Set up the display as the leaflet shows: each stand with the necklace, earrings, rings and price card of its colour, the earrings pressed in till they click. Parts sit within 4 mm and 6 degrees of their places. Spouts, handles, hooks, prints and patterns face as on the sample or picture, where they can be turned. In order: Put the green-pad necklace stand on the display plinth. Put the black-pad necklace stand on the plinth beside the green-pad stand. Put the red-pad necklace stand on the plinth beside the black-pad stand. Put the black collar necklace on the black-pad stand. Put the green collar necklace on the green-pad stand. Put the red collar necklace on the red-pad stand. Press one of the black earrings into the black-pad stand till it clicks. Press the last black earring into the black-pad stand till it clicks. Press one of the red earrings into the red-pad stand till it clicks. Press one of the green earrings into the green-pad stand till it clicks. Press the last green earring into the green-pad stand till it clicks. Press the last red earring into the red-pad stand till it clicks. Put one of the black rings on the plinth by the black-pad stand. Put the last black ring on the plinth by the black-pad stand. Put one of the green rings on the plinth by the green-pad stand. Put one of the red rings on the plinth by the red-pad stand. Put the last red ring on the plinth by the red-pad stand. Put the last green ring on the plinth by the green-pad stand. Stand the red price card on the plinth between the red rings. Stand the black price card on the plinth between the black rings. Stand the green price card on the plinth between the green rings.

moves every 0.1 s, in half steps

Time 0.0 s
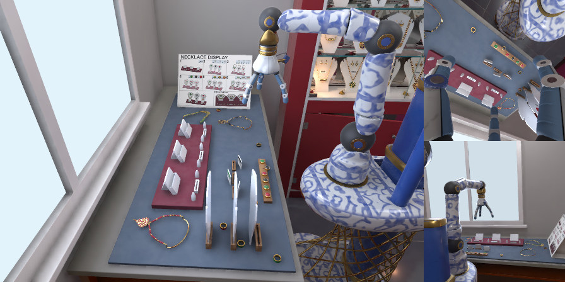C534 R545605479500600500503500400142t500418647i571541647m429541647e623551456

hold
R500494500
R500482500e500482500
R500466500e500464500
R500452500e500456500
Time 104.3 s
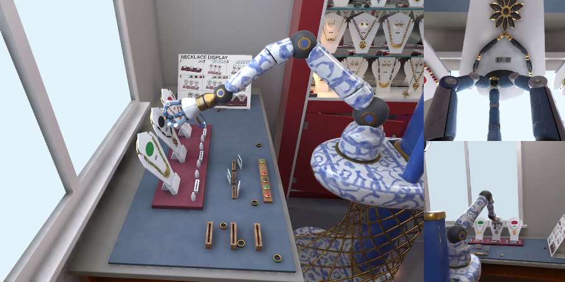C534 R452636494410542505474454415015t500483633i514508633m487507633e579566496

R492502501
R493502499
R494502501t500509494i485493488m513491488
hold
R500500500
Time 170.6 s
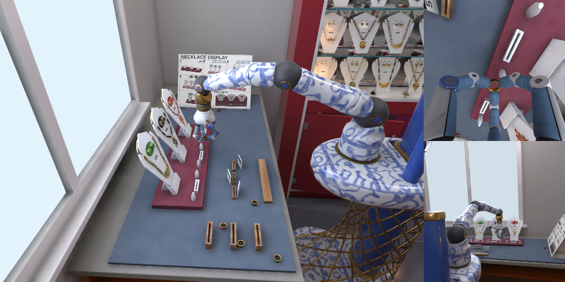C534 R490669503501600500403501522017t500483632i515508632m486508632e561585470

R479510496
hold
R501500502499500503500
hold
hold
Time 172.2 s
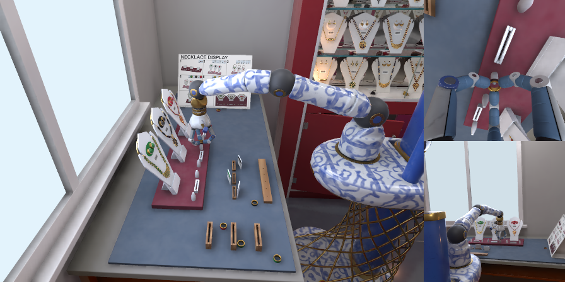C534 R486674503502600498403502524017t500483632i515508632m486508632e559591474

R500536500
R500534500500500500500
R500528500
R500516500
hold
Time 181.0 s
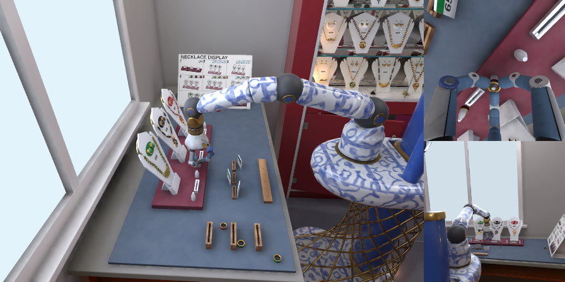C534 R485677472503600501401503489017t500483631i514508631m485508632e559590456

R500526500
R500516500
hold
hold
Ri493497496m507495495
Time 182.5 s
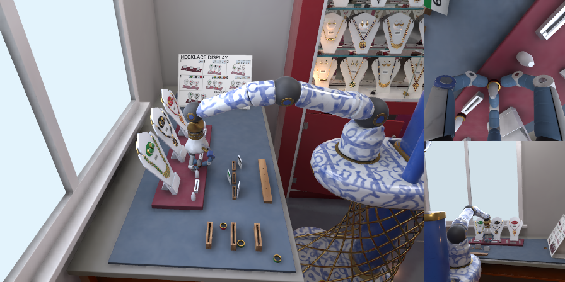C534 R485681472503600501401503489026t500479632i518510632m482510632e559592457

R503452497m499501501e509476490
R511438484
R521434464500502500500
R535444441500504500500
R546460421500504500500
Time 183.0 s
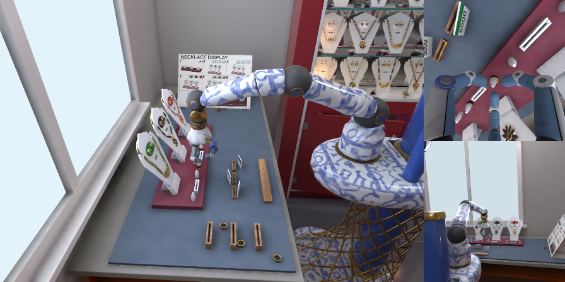C534 R489666464502600501400502490028t500478633i519511633m481511633e564580450

R550478410500504500500
R552490409500504500500
R554496409500504500500
R553498407499506498500
R553500407499506498500e543480448
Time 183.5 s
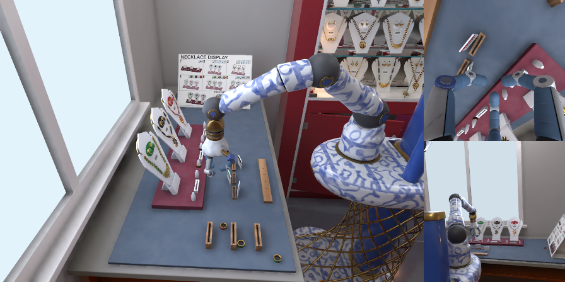C534 R503663439502600501400502495028t500478633i519511633m481511633e577568436

R552500409500504500500
R552498409500504500500
R552500409500504500500
R551500408498504501500
R553500407498504501500
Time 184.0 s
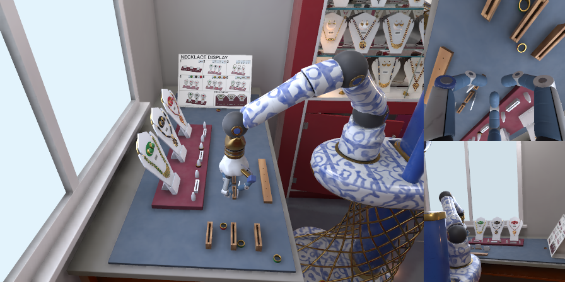C534 R517663414501600501400501499028t500478633i519511633m481511633e589563424

R552500409499504498500
R552500409499504498500e539502459
R551502408500504500500
R553506407500504500500
R551516412498504501500
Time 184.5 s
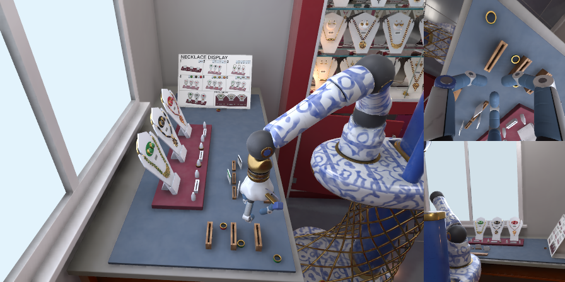C534 R532663389501600501400501503028t500478633i519511633m481511633e599563413

R548526415498504501500
R545536419498504501500
R538542428498504501500
R528536450
R519526468
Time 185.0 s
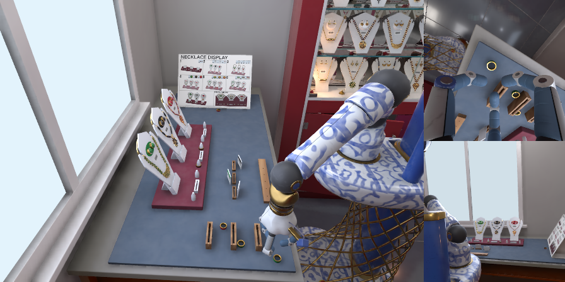C534 R543673370500600500400500506028t500478633i519511633m481511633e605569404

R511514484500500500500
hold
hold
R498500501
R503514501
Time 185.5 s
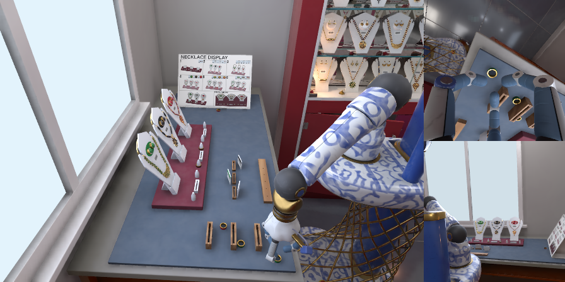C534 R544675368500600500400500506028t500478633i519511633m481511633e605571403

R505530502
R505536502
R503538503
R503534501
R502526499
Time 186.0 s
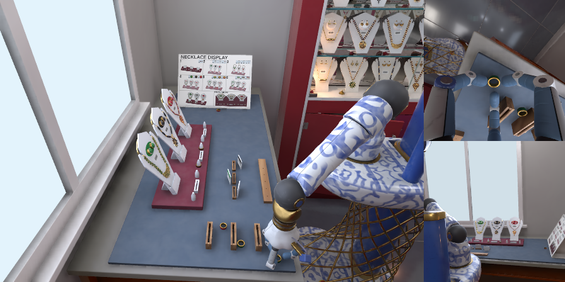C534 R545684368500600500400500507028t500478633i519511633m481511633e603575401

R500516500
hold
hold
hold
Rt500506500i496498500m505497500
hold
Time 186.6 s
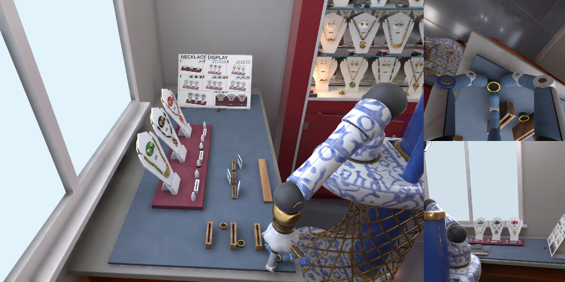C534 R545686368500600500400500506028t500478633i519511633m481511633e603576401

Rt500505500i495498500m505497500
Rt500504500i495497500m505497500
Rt500500499i498498498m503498498
Rt500503497i495497495m506496495
Rt500506495i491495493m509495493
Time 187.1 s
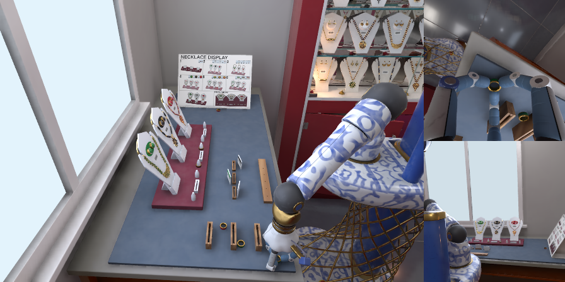C534 R545686368500600500400500506018t500483632i515508632m486508632e603576401

hold
Ri492496495
Rt500505497
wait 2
R501484502
R499468503e512484503
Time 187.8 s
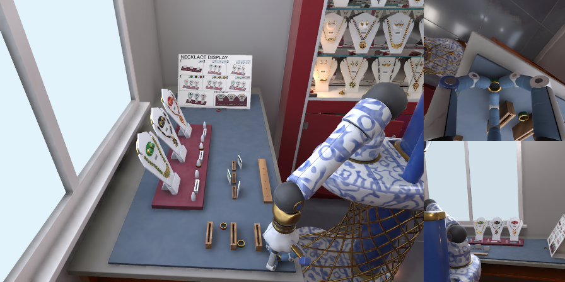C534 R545685368500600500400500506017t500484632i515508632m486508632e603575401

R491452510
R477446521
R453448543500498500500
R434454560500494500500
R427458567500494500500
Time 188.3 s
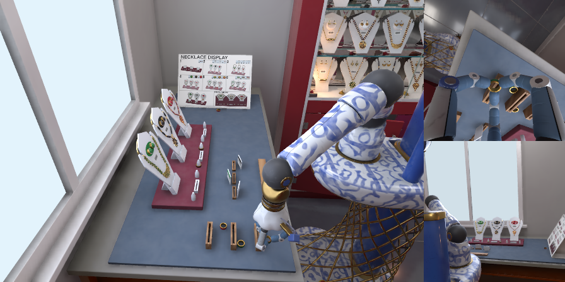C534 R536672376500600500400500504017t500484632i515508632m486508632e600569407

R426460570500494500500
R427466572500492500500
R426474576500492500500
R429482582500494500500
R430488585500494500500e456516535
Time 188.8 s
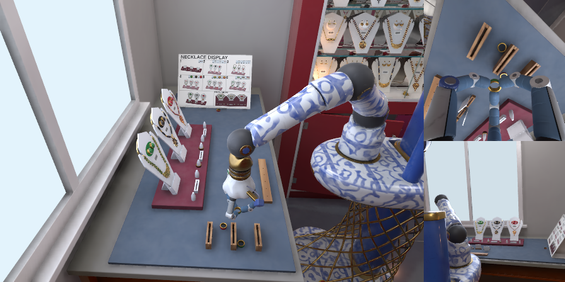C534 R516664396500600500400500498017t500484632i515508632m486508632e588569418

R433492586500492500500
R435498586501492502500
R429504582501492502500
R426512574500494500500
R420522557500496500500
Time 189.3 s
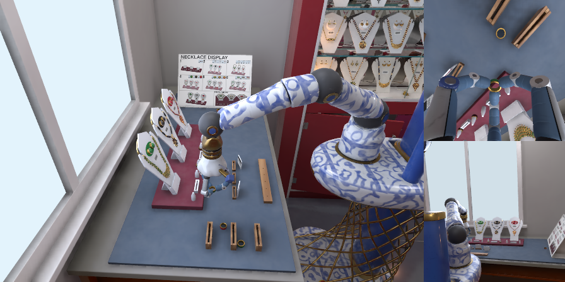C534 R497664419500600500400500491017t500484632i515508632m486508632e574577429

R419528540501496502500
R434528523
R454522509
R477512502
hold
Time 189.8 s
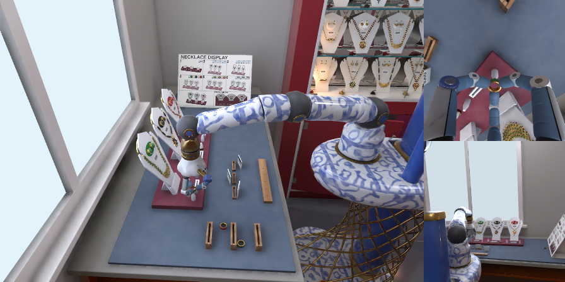C534 R482670425500600500401500489017t500484632i515508632m486508632e561597438

hold
hold
hold
R501514502498500496500
R502530504495500493500
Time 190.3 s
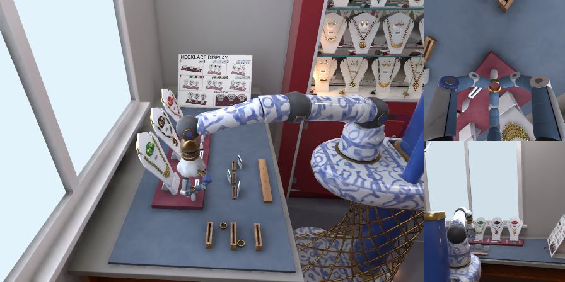C534 R482671424501600500401501489017t500484632i515508632m486508632e561598439

R499538503495500493500
R500538500
R500534500
R500526500
R500516500
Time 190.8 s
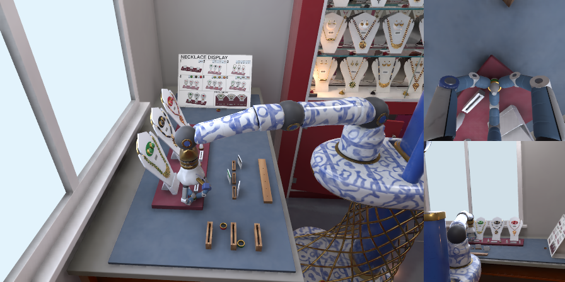C534 R482680425504600497401504489017t500484632i515508632m486508632e559606441

R500506500
Ri492495495m507496496
hold
Rt500504498i494496496m505497497
R500500500t500501499i498499499m502499499
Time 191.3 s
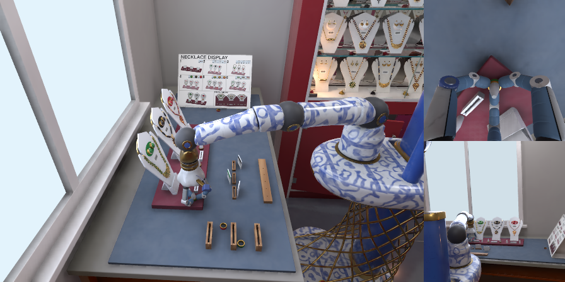C534 R482681425504600497401503489017t500483632i515508632m486508632e559606441

Rt500499500i500501500m500501500
Rt500499500i501501500m499501500
Rt500498500i501501500m498501500
Rt500498500i502501500m498501500
Rt500497500i503502500m496502500
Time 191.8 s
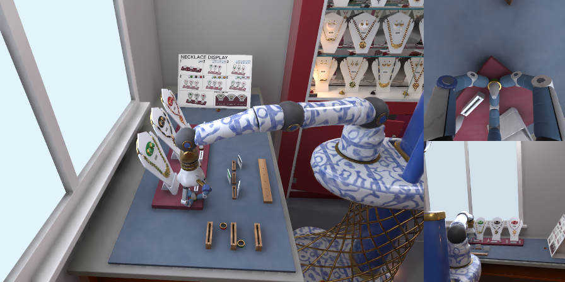C534 R482681425504600497401503489023t500480632i518509632m484509632e559606441

hold
R500498500
R500478500
R502456499i499500500
R513436490500496500500t500499500i499500500
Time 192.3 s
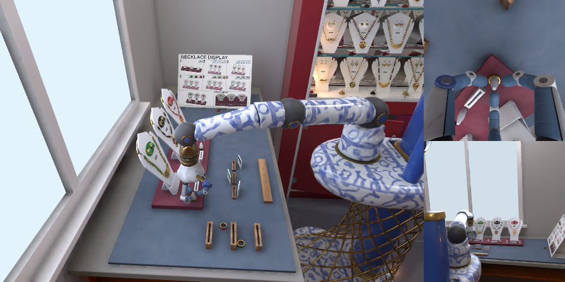C534 R482675424503600497401503489028t500478632i519511632m481511632e559604441

R524428476501490502500m499501501
R541438454501484502500
R557454436503478501500i501500500e555424441
R568480426503474501500
R570506425502472504500
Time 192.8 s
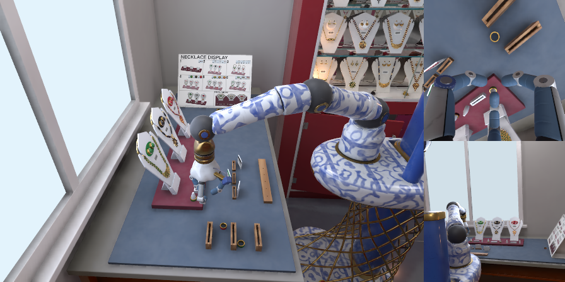C534 R496664409501600499405501470029t500478632i520511632m481511633e571583428

R561532434501474502500
R549548443503480501500
R535548461503486501500
R524534474500490500500
R510518489
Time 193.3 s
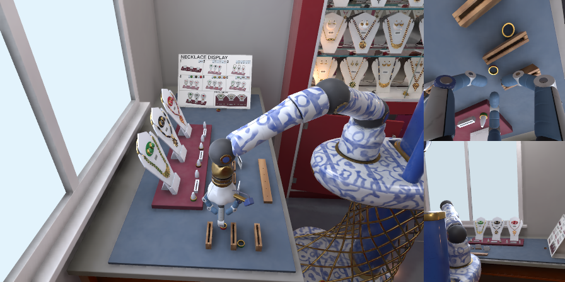C534 R506674398500600500410500456029t500478632i520511632m481511633e578580420

R503506497500498500500
R500500500
hold
R501502502
R503516501
